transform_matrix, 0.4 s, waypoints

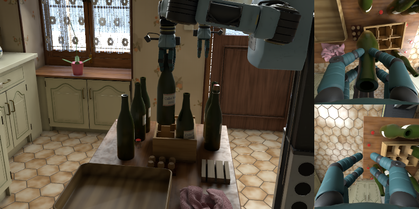R 309 -442 392, 0 0 -100, -10 99 0, 14, tips 19 -15 131, 19 15 131, -19 15 131, -19 -15 131. L 431 -36 413, -1 1 -100, -2 -100 -1, 7, tips 20 11 129, 19 -12 130, -19 -9 129, -19 11 129. Base. Camera 248 1240 724, 16 -93 -34, -98 -18 1
right matrix: -0.995 -0.102 0.002 0.309 -0.102 0.995 0.001 -0.442 -0.003 0.001 -1.000 0.392; gripper: 0.014; thumb: 0.019 -0.015 0.131; index: 0.019 0.015 0.131; middle: -0.019 0.015 0.131; ring: -0.019 -0.015 0.131
left matrix: 1.000 -0.021 -0.013 0.431 -0.021 -1.000 0.008 -0.036 -0.013 -0.008 -1.000 0.413; gripper: 0.007; thumb: 0.020 0.011 0.129; index: 0.019 -0.012 0.130; middle: -0.019 -0.009 0.129; ring: -0.019 0.011 0.129
base: 0.000 0.000 0.000

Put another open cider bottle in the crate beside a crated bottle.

right matrix: -0.995 -0.102 0.004 0.309 -0.102 0.995 0.002 -0.441 -0.004 0.001 -1.000 0.393; gripper: 0.015; ring: -0.019 -0.014 0.131
left matrix: 1.000 -0.026 -0.006 0.437 -0.026 -1.000 0.003 -0.071 -0.006 -0.003 -1.000 0.382; gripper: 0.000; thumb: 0.019 -0.006 0.119; index: 0.019 0.019 0.110; middle: -0.019 0.017 0.112; ring: -0.019 -0.017 0.112
